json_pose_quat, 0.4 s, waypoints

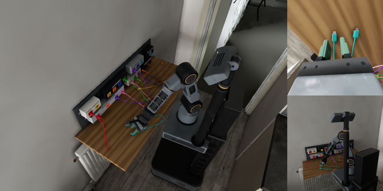R 354 272 967, 39 25 -89, 81 -55 20, 29. Base. Camera 33 859 2099, 26 -59 -76, -91 -40 0
{"arm": {"position": [0.354, 0.272, 0.967], "rotation": [0.012, -0.848, -0.473, -0.237], "gripper": 0.029}, "base": [0.000, 0.000, 0.000]}

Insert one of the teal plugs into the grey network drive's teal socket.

{"arm": {"position": [0.356, 0.270, 0.968], "rotation": [0.089, -0.848, -0.483, -0.197]}}
